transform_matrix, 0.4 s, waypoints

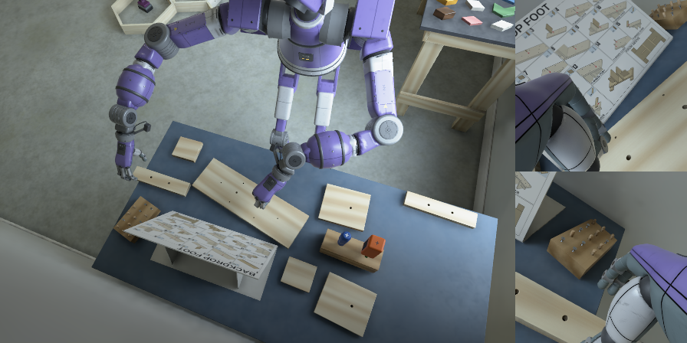R 539 -540 86, 1 7 -100, 99 -13 0, 68, tips 15 5 124, 21 88 126, 4 89 125, -12 89 122. L 568 -55 86, 18 -11 -98, -82 53 -21, 0, tips 21 -44 80, 17 -49 125, 6 -44 75, -10 -40 66. Base. Camera 927 108 1194, -38 -17 -91, -24 97 -8
right matrix: 0.126 0.992 0.005 0.539 0.989 -0.126 0.073 -0.540 0.073 -0.004 -0.997 0.086; gripper: 0.068; thumb: 0.015 0.005 0.124; index: 0.021 0.088 0.126; middle: 0.004 0.089 0.125; ring: -0.012 0.089 0.122
left matrix: -0.544 -0.819 0.184 0.568 -0.839 0.533 -0.108 -0.055 -0.010 -0.213 -0.977 0.086; gripper: 0.000; thumb: 0.021 -0.044 0.080; index: 0.017 -0.049 0.125; middle: 0.006 -0.044 0.075; ring: -0.010 -0.040 0.066
base: 0.000 0.000 0.000

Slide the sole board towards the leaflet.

right gripper: 0.069; thumb: 0.014 0.005 0.124; index: 0.021 0.089 0.126
left matrix: -0.545 -0.818 0.183 0.569 -0.838 0.534 -0.107 -0.056 -0.010 -0.212 -0.977 0.082; thumb: 0.021 -0.044 0.081; index: 0.017 -0.048 0.125; middle: 0.006 -0.043 0.075
